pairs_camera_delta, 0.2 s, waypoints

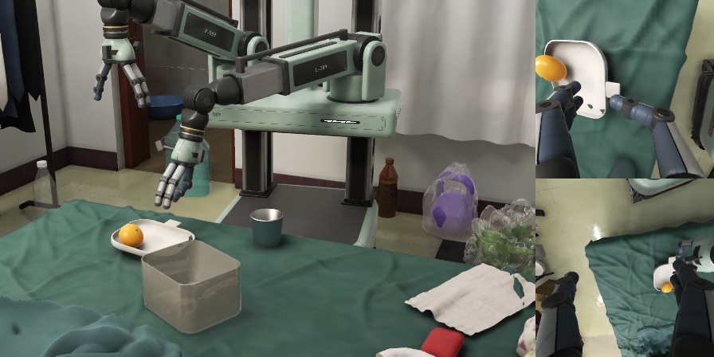R -362 -198 1669, 0 95 33, 87 16 -46, 126, tips 0 -75 146, 12 74 147, -12 74 147. L -216 51 1615, -22 97 10, 33 -2 94, 40, tips 0 -11 133, 12 -68 147, -12 -68 147. Camera 647, 0 -94 -33

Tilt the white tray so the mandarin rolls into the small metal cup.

R: position x=+0 y=+1 z=+0 | L: position x=+0 y=+35 z=+12 grip=-1 thumb thumb_x=+0 thumb_y=+1 thumb_z=+0 index index_x=+0 index_y=+0 index_z=+0 middle middle_x=+0 middle_y=+0 middle_z=+0
